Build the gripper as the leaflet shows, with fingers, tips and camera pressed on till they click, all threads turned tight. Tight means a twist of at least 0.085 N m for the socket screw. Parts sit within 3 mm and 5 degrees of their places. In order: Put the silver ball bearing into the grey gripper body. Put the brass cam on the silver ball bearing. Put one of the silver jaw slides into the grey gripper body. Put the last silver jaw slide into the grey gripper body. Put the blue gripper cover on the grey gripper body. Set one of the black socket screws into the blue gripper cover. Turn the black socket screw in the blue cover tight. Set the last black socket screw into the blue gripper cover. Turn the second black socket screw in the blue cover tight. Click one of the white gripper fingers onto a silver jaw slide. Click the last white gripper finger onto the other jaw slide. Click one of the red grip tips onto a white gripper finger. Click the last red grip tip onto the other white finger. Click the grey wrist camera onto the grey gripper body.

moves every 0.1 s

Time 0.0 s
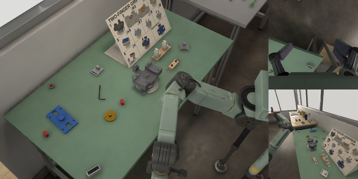C553 R521756337500600500476500403120e545721420

hold
R500497500
R500490500e500491500
R500482500e500482500
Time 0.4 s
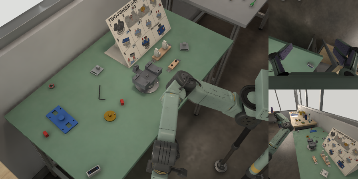C553 R521752337500600500476500403120e545719420

R500478500e500478500
R500478500e500479500
R500480500e500479500
R500488500e499485501
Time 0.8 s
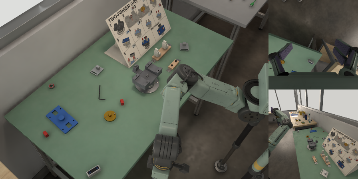C553 R521743337500600500476500403120e545709420

hold
hold
R500500500
hold
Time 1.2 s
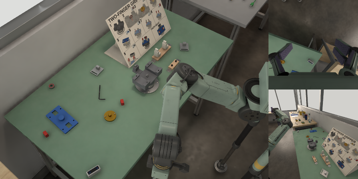C553 R521743337500600500476500403120e545708420

hold
hold
B502503498
B504507494
B507511491
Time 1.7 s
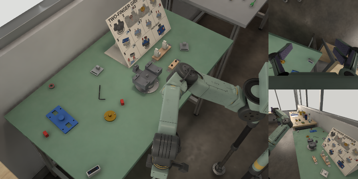C553 R519743337500600500475500403120e544708420

B509514488
B511518486
B514521483
B516524480
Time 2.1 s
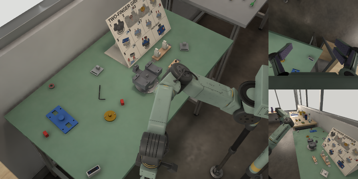C553 R512743338500600500472500404120e538708420

B518528477
B519531475
B521533473
B523535471
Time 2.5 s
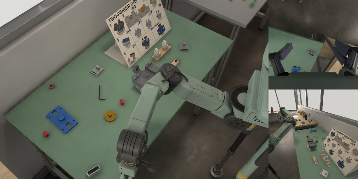C553 R496743340500600500465500406120e528708420

B525537469
B526539467
B527541466
B527542465
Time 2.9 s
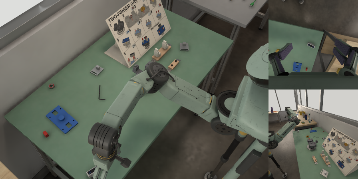C553 R476743345500600500456500410120e515708422

B528543464
B529543464
B529543465
B529543464
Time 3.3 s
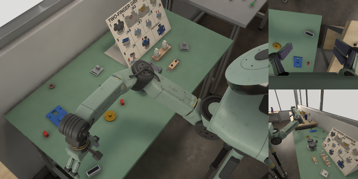C553 R454743353500600500446500416120e501708424

B528542465
B527541466
B526541466
B525539467
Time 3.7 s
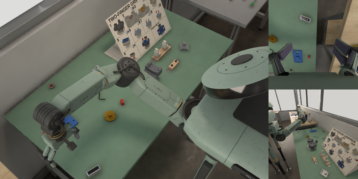C553 R433743363500600500438500422120e488708429

B525537469
B523535471
B521532474
B519530475
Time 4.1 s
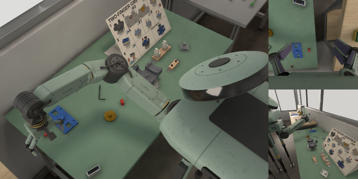C553 R414743374500600500430500429120e477708434

B518527477
B515524481
B513521483
B510517486
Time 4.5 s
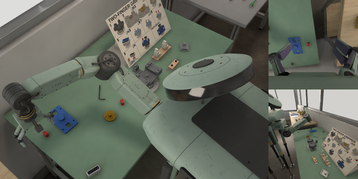C553 R403743382500600500426500433120e470708437

B508513489
B506509492
B504505496
hold
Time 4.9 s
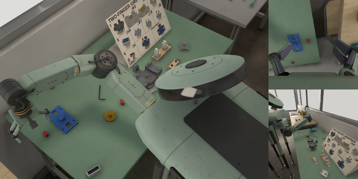C553 R399743385500600500424500435120e467708439

hold
R500500501500500500460
R498503507500502500460
R497507515500504500460
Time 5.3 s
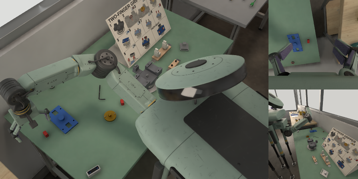C553 R399744387500600500423500436117e467708440

R496511525500507500460
R496514533500510500460
R495516540500513500460
R494518544500516500460
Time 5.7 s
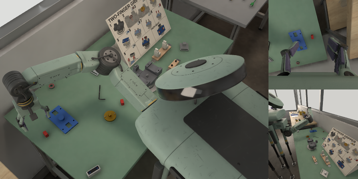C553 R397749401500600500415500448084e471711447

R494519546500519500461
R495519547500521500500
R495520547500522500500
R494520547501522500500
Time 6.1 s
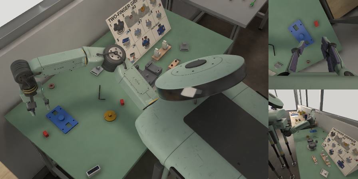C553 R395758421500600499403500477048e477715454

R494520547501523501500
R494520547500524501500
R495519547500524500500
R494519546501522500500
